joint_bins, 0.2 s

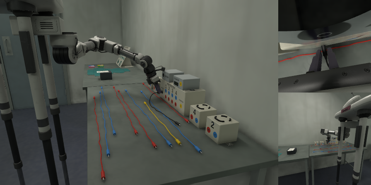R joints -62 98 107 108 -71 -55 -54, 798 87 874, 42 0 -91, 0 -100 0, 17. Torso joints 671. Base. Camera 349 -1072 1239, 25 93 -29, 97 -26 -1

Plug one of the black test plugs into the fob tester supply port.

128 128 128 128 128 128 128 59 128 128 128 128
